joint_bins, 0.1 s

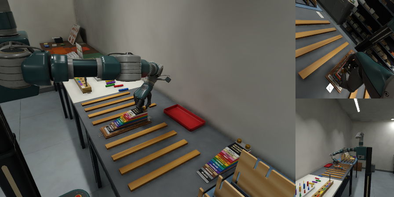R joints 84 14 -108 54 -69 106 24, 544 -95 85, -1 -1 -100, -96 -28 1, 12, tips 17 28 107, 18 66 108, 6 43 74, -10 40 66, -21 39 59. Torso joints 772. Base. Camera 119 -808 598, 47 74 -47, 85 -53 0

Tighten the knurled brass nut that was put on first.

132 128 123 141 115 127 106 32 128 128 128 128 128 128 128 128 128 128 128 128 128 128 128 128 128 128 128
